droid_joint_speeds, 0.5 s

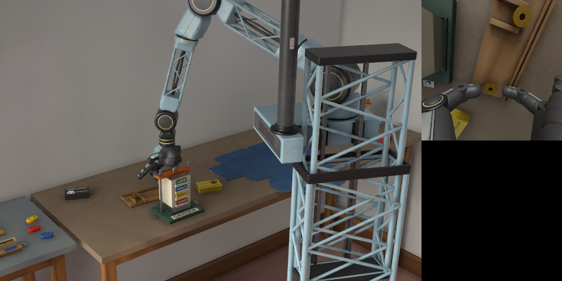R joints -50 58 7 108 -23 14 40, 404 497 21, 1 1 -100, 82 57 1, 38, tips 0 -32 158, 30 125 157, 0 30 160, -30 122 159. Torso joints 628. Base. Camera -1707 788 1078, 90 -20 -38, -21 -98 0

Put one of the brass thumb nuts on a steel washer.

[0.00, 0.00, 0.00, 0.00, 0.00, 0.00, 0.00, 0.82, 0.000, 0.010, -0.001, 0.000, 0.000, 0.000, 0.000, -0.012, -0.001, 0.000, -0.001, 0.003, 0.000, 0.000, 0.000, 0.000]
